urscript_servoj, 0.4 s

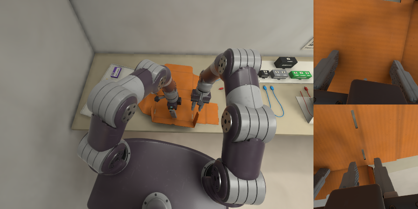R joints -9 50 18 86 2 39 4, 436 -126 75, -22 -1 -97, 6 -100 0, 30. L joints -21 38 60 57 36 24 -102, 434 -12 18, 0 -26 -97, -100 0 0, 93. Torso joints 750. Base. Camera 5 14 827, 47 10 -88, 22 -98 0
servoj([-0.1537, 0.8712, 0.3198, 1.5036, 0.0342, 0.6726, 0.0648]) # right
rq_move(174) # right
servoj([-0.3652, 0.6629, 1.0389, 0.9904, 0.6220, 0.4270, -1.7721]) # left
rq_move(3) # left
set_torso([0.750])
set_base([0.000, 0.000, 0.0000])

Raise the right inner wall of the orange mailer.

servoj([-0.1395, 0.6743, 0.3446, 1.6678, 0.0171, 0.6271, 0.0641]) # right
servoj([-0.3645, 0.6841, 1.0376, 0.9775, 0.6269, 0.4289, -1.7742]) # left
rq_move(0) # left
set_base([0.000, 0.000, -0.0001])
